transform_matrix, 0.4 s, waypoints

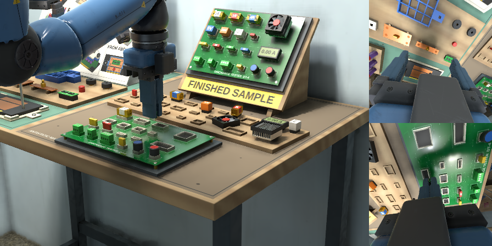R 427 -224 874, 1 0 -100, -99 10 -1, 5. L 532 174 956, 9 -1 -100, 14 -99 2, 94. Base. Camera -413 -874 1217, 78 53 -33, 56 -83 -2
right matrix: -0.104 -0.995 0.008 0.427 -0.995 0.104 0.001 -0.224 -0.002 -0.008 -1.000 0.874; gripper: 0.005
left matrix: 0.987 0.139 0.087 0.532 0.140 -0.990 -0.007 0.174 0.085 0.019 -0.996 0.956; gripper: 0.094
base: 0.000 0.000 0.000

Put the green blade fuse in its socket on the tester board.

right matrix: -0.092 -0.996 0.002 0.364 -0.996 0.092 0.003 -0.203 -0.003 -0.001 -1.000 0.873; gripper: 0.000
left matrix: 0.987 0.139 0.087 0.532 0.140 -0.990 -0.007 0.174 0.085 0.019 -0.996 0.957
